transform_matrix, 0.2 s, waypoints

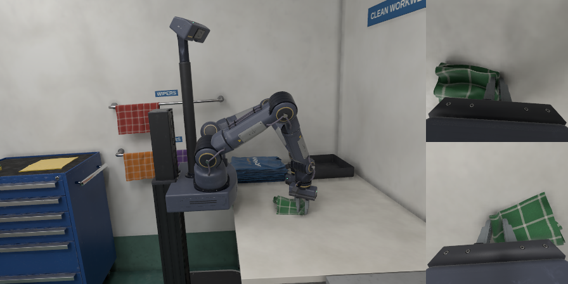R 458 -134 816, 1 11 -99, -85 52 5, 24. L 473 -9 815, -3 -9 -100, 97 23 -5, 8. Base. Camera 119 -1312 1420, -3 97 -22, 100 2 -7
right matrix: -0.527 -0.850 0.011 0.458 -0.844 0.524 0.113 -0.134 -0.101 0.050 -0.994 0.816; gripper: 0.024
left matrix: -0.229 0.973 -0.030 0.473 0.970 0.225 -0.093 -0.009 -0.084 -0.050 -0.995 0.815; gripper: 0.008
base: 0.000 0.000 0.000

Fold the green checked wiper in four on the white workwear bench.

right matrix: -0.527 -0.850 0.008 0.453 -0.844 0.525 0.112 -0.131 -0.100 0.052 -0.994 0.814; gripper: 0.012
left matrix: -0.228 0.973 -0.032 0.473 0.970 0.224 -0.093 -0.009 -0.083 -0.053 -0.995 0.813; gripper: 0.004
